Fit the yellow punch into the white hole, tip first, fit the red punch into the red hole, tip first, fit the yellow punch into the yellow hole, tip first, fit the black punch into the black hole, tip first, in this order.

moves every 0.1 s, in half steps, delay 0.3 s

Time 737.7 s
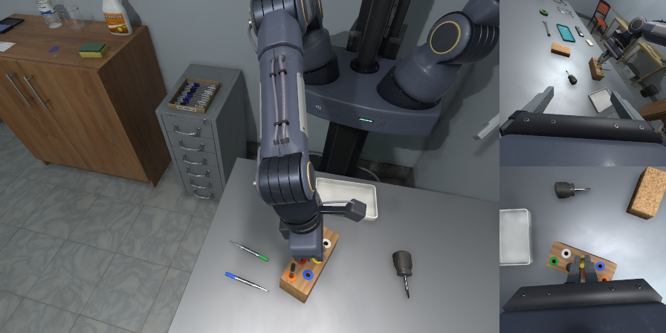C550 R531640310534594494485500401007e511557387 L614606340427551454433464565110e648508405

R500500503500500500515
hold
hold
hold
hold
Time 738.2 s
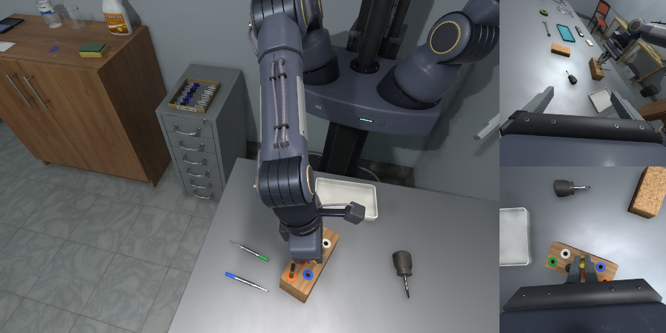C550 R531642310534594495485500401007e511558387 L614606340427551454433464565110e648508405

hold
R499482501
R499464501
R499446501
R497438503500502500500
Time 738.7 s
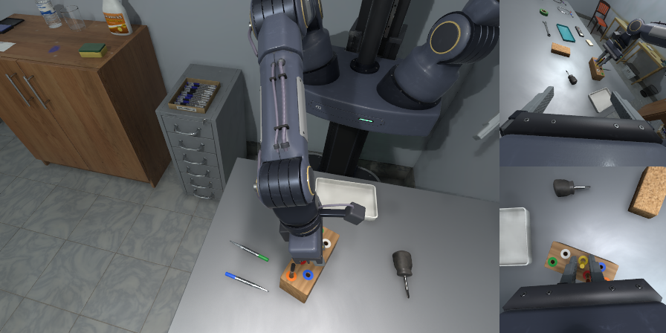C550 R531642310534594495485500401022e512558387 L614606340427551454433464565110e648508405

R491432498499506499500
R483440492498512496500
R468458482498522493500
R456482474497532489500
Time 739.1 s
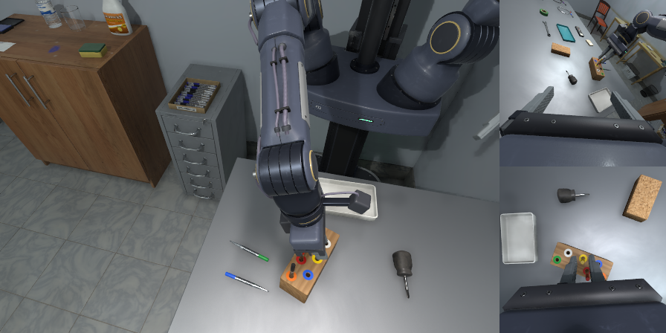C550 R531633310534594494485500401022e512553388 L614606340427551454433464565110e648508405

R450496469495534488500
R453502471497532489500
R466510481497524492500
R480518490497514494500
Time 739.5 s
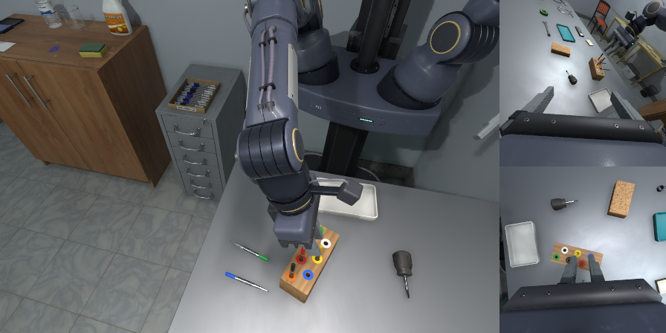C550 R525624306537592488470499405022e509552390 L614606340427551454433464565110e648508405

R490514496499508499500
hold
R500498503500500500500
hold
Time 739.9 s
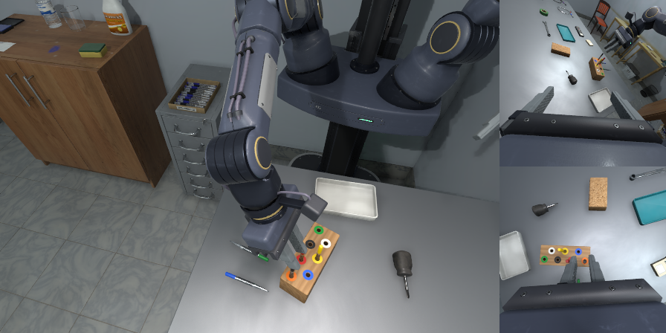C550 R518626302540589479454500411022e505555390 L614606340427551454433464565110e648508405

hold
R501510501
R501524501
R500536503
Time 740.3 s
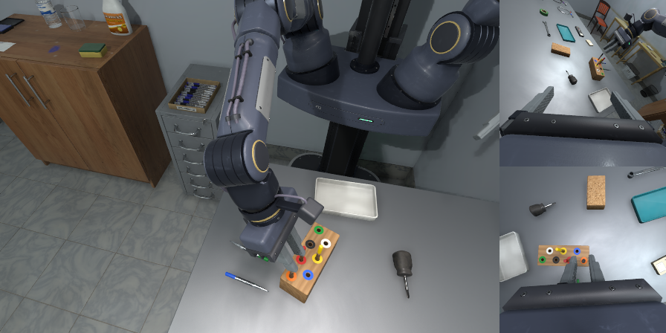C550 R518627301540589479453500412022e505556389 L614606340427551454433464565110e648508405

R500542503
R500544503
R499542501
R497536503
